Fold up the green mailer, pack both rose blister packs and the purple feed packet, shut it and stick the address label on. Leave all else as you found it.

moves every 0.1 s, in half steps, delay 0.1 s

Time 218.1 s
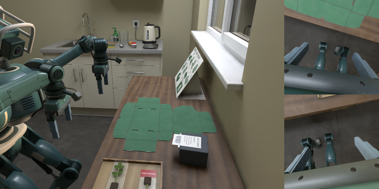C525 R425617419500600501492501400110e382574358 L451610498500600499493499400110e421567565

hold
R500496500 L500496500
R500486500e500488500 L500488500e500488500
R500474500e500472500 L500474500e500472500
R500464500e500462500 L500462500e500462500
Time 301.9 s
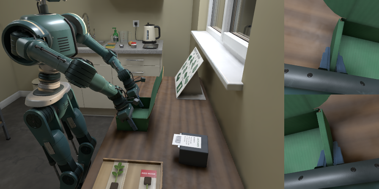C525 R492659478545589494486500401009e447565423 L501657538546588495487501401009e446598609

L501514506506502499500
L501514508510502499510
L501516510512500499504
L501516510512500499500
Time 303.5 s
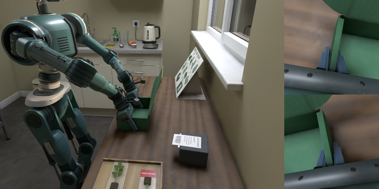C525 R492658478545589491487497401013e448565425 L500659538546589498485506401013e447599608

R500518498
hold
R500518498
hold
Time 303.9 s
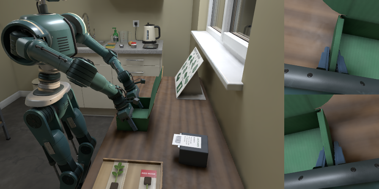C525 R492659478545589490487495401013e448565425 L500659538546589498485506401013e447599608

hold
R501500506504500498511e502498502 L502514504498498498493
R498478514510500497500e499486490 L502508502494498499500
R483444512508502499500e493470477 L504506502494498497500
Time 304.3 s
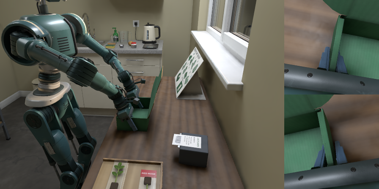C525 R492658479544589493487498401023e448565425 L500659538545589496486503401010e447599608

R468414502502500504540e490446467 L504504500496500497500
R463406494499494508500e488432465 L504504500496500497500
R470408488495488509500e486430469 L502504502498500496496
R484420482491478507500e484434472
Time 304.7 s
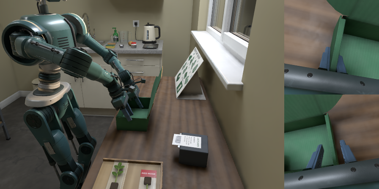C525 R484638478541591495491499400051e445551417 L500658538545589493486500401009e446599610

R497434476489470505500e481442478
R507442475487466506500e481440480
R509450475487466506500
R509450475487466506500
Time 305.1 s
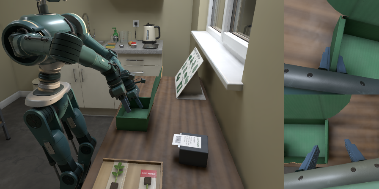C525 R484626474538592496512491401064e442541413 L500658538545589494486500401009e446599610

R509452475487466506500
R513452476486466504500
R515454478486466504500
R518458482489466505500
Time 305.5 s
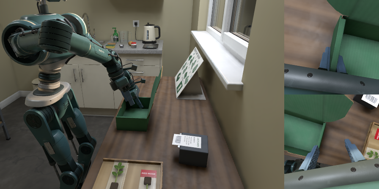C525 R487614468536593496540481411064e436530409 L500658538545589493486500401009e446599610

R524462483489466505500
R529466488488466503500
R531468492488466503500
R538470495487466506500e508480515
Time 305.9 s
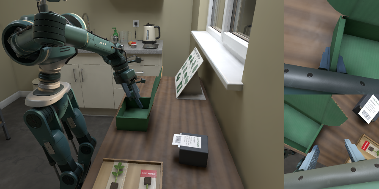C525 R492607465533594497560477424064e434527408 L500658538545589494486500401009e446599610

R542476497489466505500e515484522
R546480500489466505500
R547484504491466505500
R551484506491464505500
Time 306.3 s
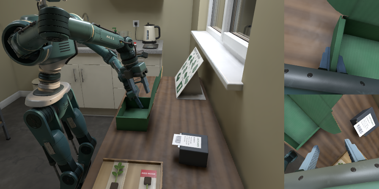C525 R501601465530595497578474443064e437524412 L500658538545589494486500401009e446599610

R553486506489464505500
R555486507489466505500
R553486508491466505500
R553486506490466503500
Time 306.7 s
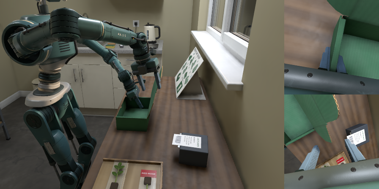C525 R512598466525597498591475468064e443525418 L500658538545589494486500401009e446599610

R549486506490468503500e527506537
R531492504494480503500e517500526
R512498501498492500500
R502500498
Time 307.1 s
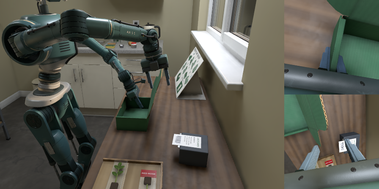C525 R520596467523597497596477487064e448526425 L500658538545589493486500401009e446599609

hold
hold
hold
R504502532
R508502564498502500500
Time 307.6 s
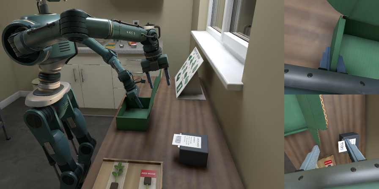C525 R520596467524597497596476487064e449526426 L500658538545589494486500401009e446599610

R509504577
R511504575e525500559
R511502571
R507502570500500498460
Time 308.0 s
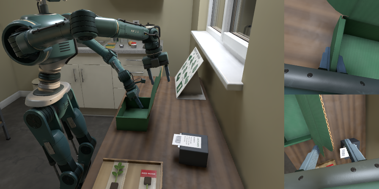C525 R522597482523597496596476487064e453527436 L500659538545589494486500401009e446599609

R485504546500500496500
R466506518499500494500
R458506505501500494500
R458506505501500494500e488478483
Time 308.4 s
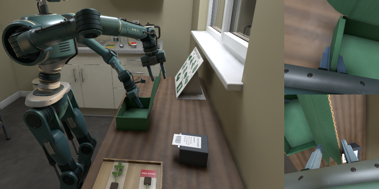C525 R519597492526596496596474487043e455526441 L500658538545589493486500401009e446599610

R459508507500500496500
R461508507499500494475
R474506503499500492500 L504504502
R488502501499500488500
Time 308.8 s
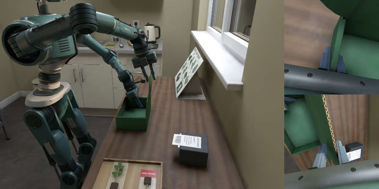C525 R511599493531595496594469487024e452522437 L500658538545589493486500401009e446599610

R496502500497500488500
R500502500496500484500
R500502500497500474500
R496504500496500466500
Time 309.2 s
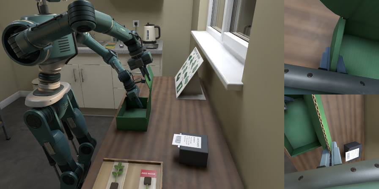C525 R508599494541591494590458487002e451519436 L501658538545589493487500401009e446599609

R494504501493500463500e500484514
R494506501493500461500
R494506501493502463500
R494506499493502463500
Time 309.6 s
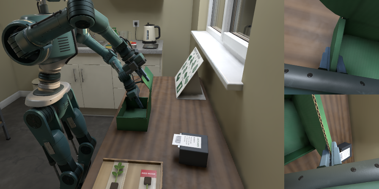C525 R507600494562578492577437489002e451517438 L501659538545589494487500401009e446599609

R496508498493502463500
R498510500493502463500e522550513
R498510500493502463500e522560511
R498510498493502463500e521572504
